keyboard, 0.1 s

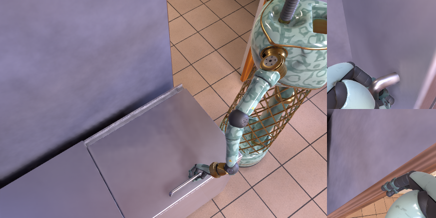R 137 651 835, 0 100 0, -98 0 21, 81, tips 13 -10 103, 18 89 104, 3 90 105. L 45 1216 288, -52 67 -53, 65 -9 -76, 0, tips 11 -40 102, 18 -41 105, 4 -48 104. Camera 2104, -7 88 47, 100 8 0

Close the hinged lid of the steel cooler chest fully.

R> d1 L> d1
